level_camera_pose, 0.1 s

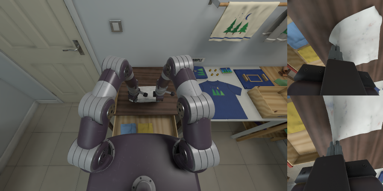R 113 782 456, -1 100 7, 1 -7 100, 5. L -66 781 460, 2 100 7, 50 -7 86, 2. Base. Head 0 57. Camera 1633, 0 84 54, 100 0 0
R528696364499600507501493600005 L484695365502600507550493586002 B500500500 E500500

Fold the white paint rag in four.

R528701359499600504501496600000 L484700360501600504550496586000
